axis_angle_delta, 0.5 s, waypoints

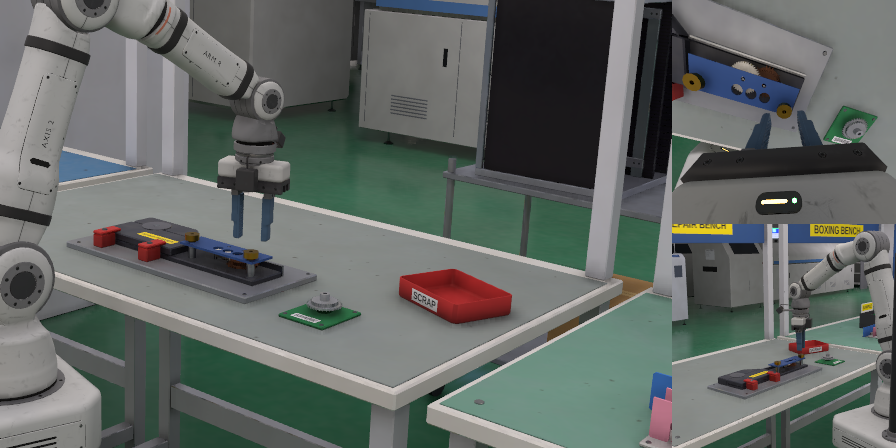R 505 63 99, -1 0 -100, 63 -78 -1, 37. Camera -448 -1467 592, 57 78 -25, 81 -58 5

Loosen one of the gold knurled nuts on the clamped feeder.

position: 0.0 0.0 -3.2; rotation: -0.25 0.97 0.08 0.1
